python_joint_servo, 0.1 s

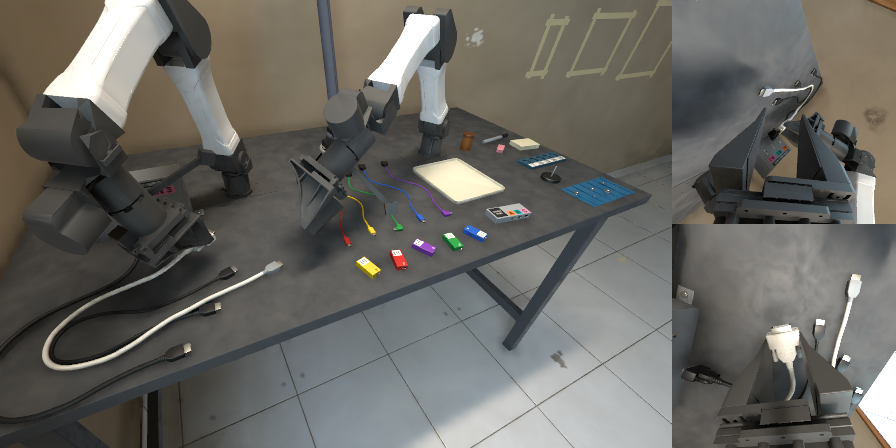R joints -35 18 103 75 79 19, 283 -401 64, -10 31 -95, 83 55 9, 38. L joints 60 34 88 6 76 -82, 365 -219 90, 18 -79 -59, 43 -47 77, 45. Camera 772 -369 437, -70 34 -62, 42 91 3
right.servo_j([-0.617, 0.313, 1.791, 1.304, 1.378, 0.333])
right.gripper.move(0.038)
left.servo_j([1.042, 0.592, 1.533, 0.096, 1.328, -1.430])
left.gripper.move(0.045)

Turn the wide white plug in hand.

right.servo_j([-0.620, 0.334, 1.731, 1.401, 1.281, 0.397])
right.gripper.move(0.028)
left.servo_j([1.077, 0.659, 1.502, -0.006, 1.288, -1.533])
